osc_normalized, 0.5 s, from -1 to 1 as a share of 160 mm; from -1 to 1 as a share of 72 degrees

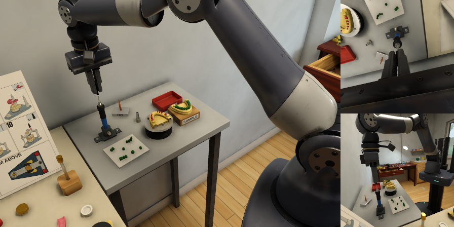R 669 -21 187, 1 0 -100, 41 91 0, 6. Base. Camera 127 452 599, 42 -68 -60, -87 -49 -5

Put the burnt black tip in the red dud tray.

[-0.132, -0.415, 0.003, -0.036, -0.077, 0.001, 1.00, 0.000, 0.000, 0.000]
